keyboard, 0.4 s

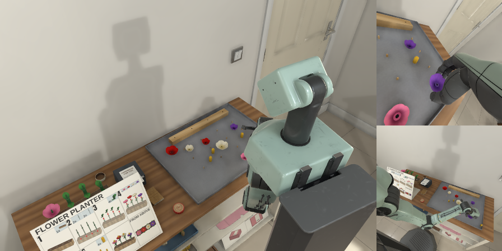R 369 1156 1139, 0 100 0, 37 0 93, 51, tips 20 20 149, 31 90 150, 8 91 150, -13 50 74. Base. Camera 1215, -1 67 74, 100 1 0

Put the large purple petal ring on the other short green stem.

> r3 s1 x4 thumb 0 -1 1
